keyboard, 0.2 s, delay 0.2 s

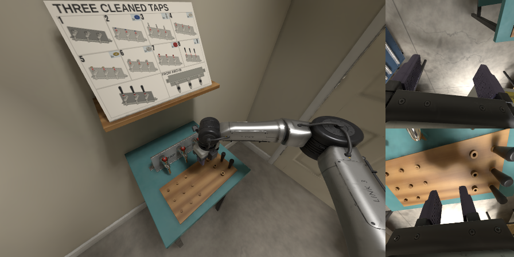R 52 484 316, -2 100 3, 80 0 60, 34. L -398 244 -10, 0 100 0, 95 0 32, 94. Base. Head -19 44. Camera 1419, 0 69 72, 100 0 0

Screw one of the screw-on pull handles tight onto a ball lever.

R> d43 f2 w7 j1
